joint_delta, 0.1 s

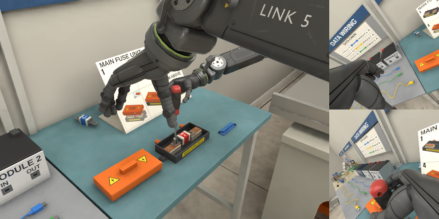R joints 53 45 -77 96 120 -12 19, 534 -25 223, -15 92 -36, 99 16 -2, 50, tips 12 8 104, 18 71 105, 3 71 105, -10 71 102, -23 73 92. L joints 38 111 -23 128 95 -61 32, 399 376 425, 0 0 -100, -100 0 0, 81, tips 13 10 103, 18 -89 104, 3 -90 105, -11 -90 102, -24 -88 86. Torso joints 882. Base. Camera 201 677 648, 40 -76 -51, -89 -46 -1

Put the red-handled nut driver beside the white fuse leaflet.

R226403808460615440289499t500500500i501500500m500501500r500500500l500500501 L499500500500499500500500 B500500500
